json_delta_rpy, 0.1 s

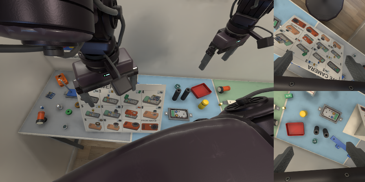R 306 -463 371, 0 0 -100, 0 100 0, 110. L 301 -50 429, 0 0 -100, 0 100 0, 110. Base. Camera 113 -35 715, 49 -23 -84, -43 -90 0

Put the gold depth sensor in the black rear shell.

{"right": {"position": {"x": 1.0, "y": 0.5, "z": -0.1}}, "left": {"position": {"x": 1.1, "y": 0.6, "z": -0.2}}}
